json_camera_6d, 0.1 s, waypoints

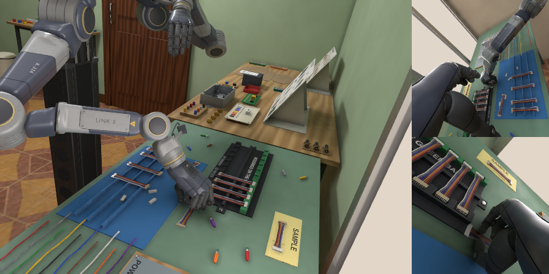R -32 184 748, -11 90 43, 93 24 -28, 3, tips 16 34 107, 18 58 108, 7 45 63, -10 43 56, -22 42 51. L -103 -267 907, -11 98 19, -9 -20 97, 96, tips 15 12 123, 21 -106 124, 4 -106 125, -13 -107 122, -28 -104 102. Base. Camera 490, 12 -89 -44
{"right": {"position": [-0.032, 0.184, 0.748], "rotation": [0.354, -0.369, 0.860, 0.929, 0.242, -0.279], "gripper": 0.003, "thumb": [0.016, 0.034, 0.107], "index": [0.018, 0.058, 0.108], "middle": [0.007, 0.045, 0.063], "ring": [-0.010, 0.043, 0.056], "little": [-0.022, 0.042, 0.051]}, "left": {"position": [-0.103, -0.267, 0.907], "rotation": [-0.990, -0.086, -0.108, -0.088, -0.204, 0.975], "gripper": 0.096, "thumb": [0.015, 0.012, 0.123], "index": [0.021, -0.106, 0.124], "middle": [0.004, -0.106, 0.125], "ring": [-0.013, -0.107, 0.122], "little": [-0.028, -0.104, 0.102]}, "base": [0.000, 0.000, 0.000]}

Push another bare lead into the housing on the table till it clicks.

{"right": {"position": [-0.028, 0.181, 0.760], "rotation": [0.345, -0.375, 0.860, 0.933, 0.238, -0.271], "gripper": 0.000, "thumb": [0.021, 0.055, 0.093], "index": [0.022, 0.040, 0.095], "middle": [0.007, 0.045, 0.063], "ring": [-0.010, 0.043, 0.056], "little": [-0.021, 0.041, 0.052]}, "left": {"position": [-0.102, -0.267, 0.908], "rotation": [-0.990, -0.087, -0.109, -0.089, -0.202, 0.975], "gripper": 0.096, "thumb": [0.015, 0.012, 0.123], "index": [0.021, -0.106, 0.124], "middle": [0.004, -0.106, 0.125], "ring": [-0.013, -0.107, 0.122], "little": [-0.028, -0.104, 0.102]}, "base": [0.000, 0.000, 0.000]}
